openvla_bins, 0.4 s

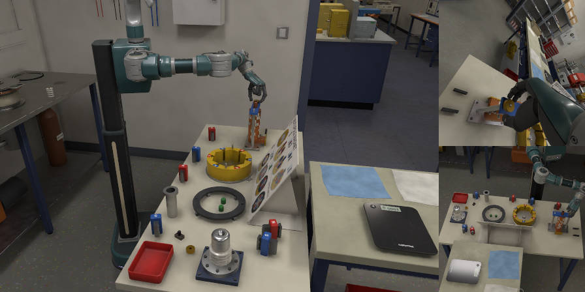R 187 -237 1735, -9 95 30, 88 21 -42, 36, tips 15 21 124, 24 72 125, 6 72 126, -10 40 66, -21 39 60. Base. Camera 1601, 0 -89 -46

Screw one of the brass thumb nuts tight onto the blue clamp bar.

127 129 129 129 78 104 94 128 128 128 128 128 128 128 128 128 128 128 128 128 128 128 128 128 128
